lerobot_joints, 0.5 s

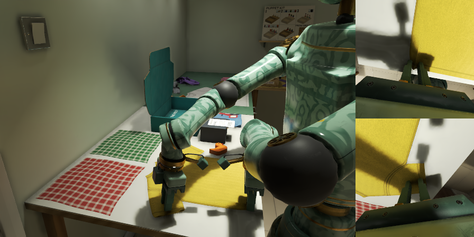R joints 73 -14 -79 47 83 -96 -110, 536 103 798, 13 2 -99, -34 94 -2, 19. L joints 85 30 -113 129 -145 90 64, 299 104 794, -1 0 -100, -26 -97 1, 16. Torso joints 290. Base. Camera 505 646 1266, 0 -93 -37, -100 0 0
{"right_j1.pos": 73.3, "right_j2.pos": -14.4, "right_j3.pos": -78.9, "right_j4.pos": 46.8, "right_j5.pos": 83.3, "right_j6.pos": -96.3, "right_j7.pos": -109.7, "right_grip.pos": 17, "left_j1.pos": 85.1, "left_j2.pos": 30.5, "left_j3.pos": -113.1, "left_j4.pos": 129.3, "left_j5.pos": -145.3, "left_j6.pos": 89.5, "left_j7.pos": 63.6, "left_grip.pos": 15, "t1.pos": 289.7, "forward.pos": 0.0, "left.pos": 0.0, "turn_left.pos": 0.0}

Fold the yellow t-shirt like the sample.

{"right_j1.pos": 73.2, "right_j2.pos": -13.6, "right_j3.pos": -78.8, "right_j4.pos": 47.4, "right_j5.pos": 83.2, "right_j6.pos": -96.2, "right_j7.pos": -110.0, "right_grip.pos": 7, "left_j1.pos": 84.6, "left_j2.pos": 29.5, "left_j3.pos": -113.0, "left_j4.pos": 128.8, "left_j5.pos": -145.6, "left_j6.pos": 89.6, "left_j7.pos": 64.1, "left_grip.pos": 6, "t1.pos": 289.6, "forward.pos": -0.1, "left.pos": -0.1, "turn_left.pos": 0.0}
